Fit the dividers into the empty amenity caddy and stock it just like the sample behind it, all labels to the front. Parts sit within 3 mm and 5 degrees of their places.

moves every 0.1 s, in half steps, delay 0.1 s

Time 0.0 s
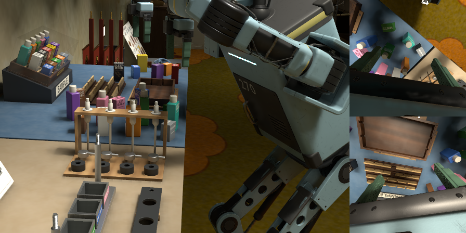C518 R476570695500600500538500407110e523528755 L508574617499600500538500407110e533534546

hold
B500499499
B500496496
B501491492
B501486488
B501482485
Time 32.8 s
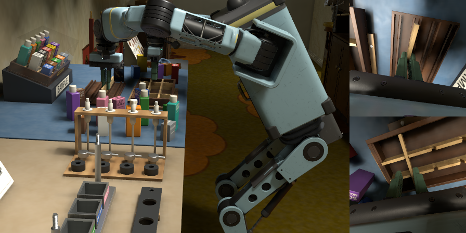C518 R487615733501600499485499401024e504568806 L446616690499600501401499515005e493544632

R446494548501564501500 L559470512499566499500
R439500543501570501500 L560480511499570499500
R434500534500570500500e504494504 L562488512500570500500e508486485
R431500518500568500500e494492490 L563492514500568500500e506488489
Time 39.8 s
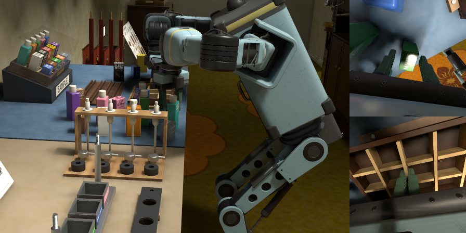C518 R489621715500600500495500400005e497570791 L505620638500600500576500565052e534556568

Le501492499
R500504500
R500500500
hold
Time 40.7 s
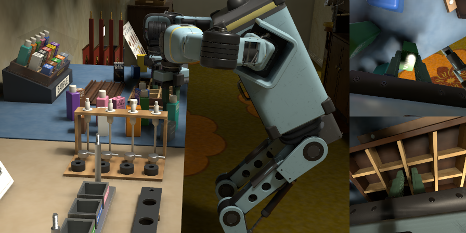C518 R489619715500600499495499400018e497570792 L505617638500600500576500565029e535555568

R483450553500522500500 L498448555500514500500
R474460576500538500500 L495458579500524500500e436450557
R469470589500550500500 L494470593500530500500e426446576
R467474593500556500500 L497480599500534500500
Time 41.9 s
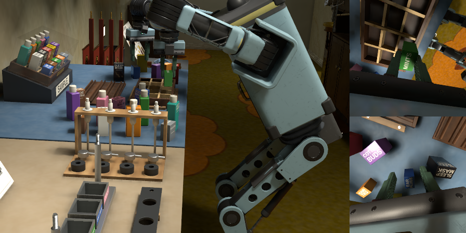C518 R470606770500600500410500457052e519563826 L501604696501600499600499503029e499537618

R482516556500516500500 L498510558501510501500
R490508528501504501500 L497506530
hold
R500500500
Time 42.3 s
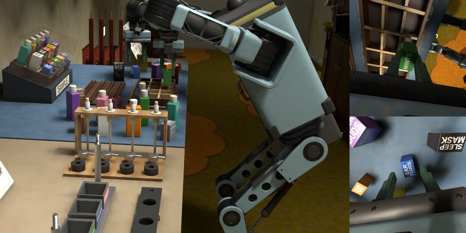C518 R466609780500600500405500469052e523566831 L501606707500600499600500496029e495538632

hold
R500502500 L500504500
R499512501 L500518500
R499524501 L500534500
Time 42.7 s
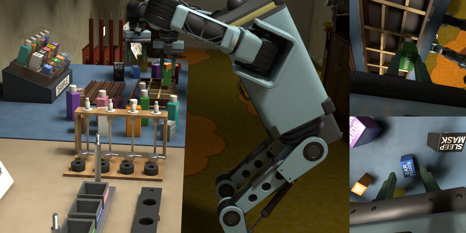C518 R466610780500600500405500468052e523566831 L500606707500600500600500496029e495539632

R499534501 L500540500
R500538500500498500500 L500538500
R500532500 L500534500
R499522499500500500471 L500526500500500500511
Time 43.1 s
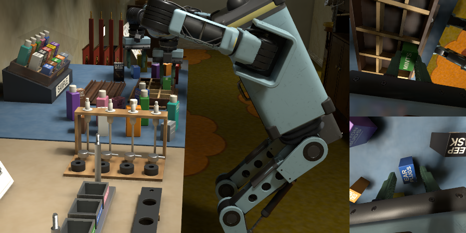C518 R466617781500600500405500468052e524569831 L500614707500600499600500496029e493543633

R500512500 L501514499
R500504500
L500500500
R500496500 L500494500e503490500
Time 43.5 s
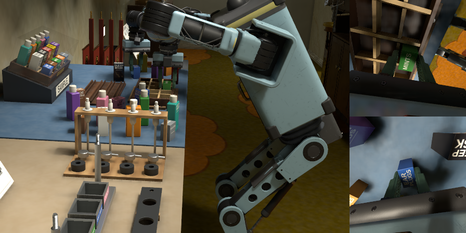C518 R466620781500600500405500468029e523570831 L501618707500600499600500496040e493545633

R500478500500500500494 L500472500e507478496
R502460496500498500500e500478500 L497450497500500500512
R510450472500490500500 L484442476500492500500
R518450444500478500500 L469446453500480500500
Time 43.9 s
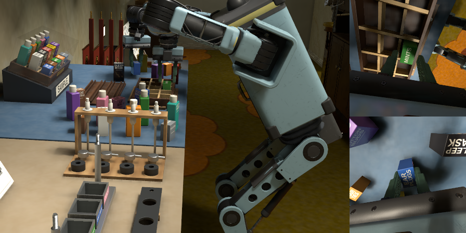C518 R467614780500600500406500466029e523568831 L500610706499600500600500497049e494541632

R524464425501456499500 L456458432500462500500
R526476418501440499500 L451470423500444500500
R526482418501432499500 L452476425500434500500
R525482422499432499500e466486461 L456478429500432500500
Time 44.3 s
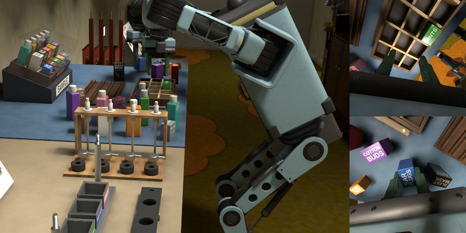C518 R472606763500600501424500435029e517564825 L491602691500600500595500530052e499537618

R524486425499432499500e467486460 L456478432499432501500
R526488424500430500500e466488455 L455478431499432501500
R525488422501430499500 L456480432500432500500e531488454
R525488422501432499500 L456480429500430500500
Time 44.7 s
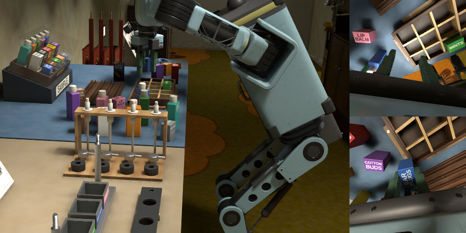C518 R478603746500600500468500405029e510562816 L481597675500600500567500574052e505535605

R525488422499432499500 L455484431499432501500
R525490422499430499500 L455492431499432501500
R525490422500432500500 L455498431500432500500
R525490422500432500500 L455498428500432500500
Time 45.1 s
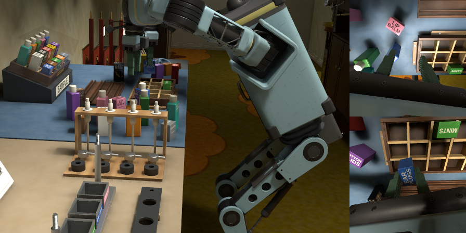C518 R483600728500600500521500402029e502561803 L471594660500600500520500598052e511535596

R525490422501432499500 L455500428499432501500
R526492424501432499500e480474432 L453500429499432501500e510520475
R524496425500432500500e488464436 L455500431500432500500e508518479
R525500422500430500500e487478431 L456500429500430500500
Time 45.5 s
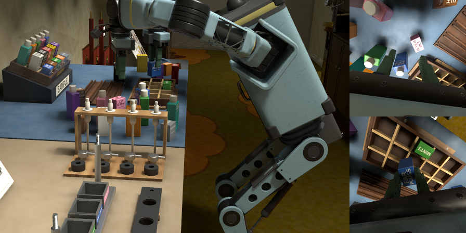C518 R489598711500600500567500426029e497558788 L462594644500600500468500595052e515538589

R525502422500430500500 L455500431499432501500
R525506422500432500500 L453500429499432501500
R525520419500436500500 L453500429500432500500
R525532419500444500500 L456500429500432500500
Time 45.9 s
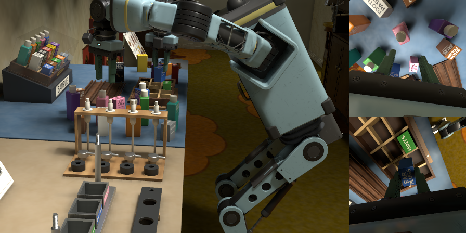C518 R494599694500600500595500470029e495556771 L452594628500600500424500565052e516540586

R521534430500462500500 L455502428500432500500
R516528449500482500500 L455508431499434501500
R510516472 L458536438497440500500e487512509
R505506493497498500500 L464562447500448500500
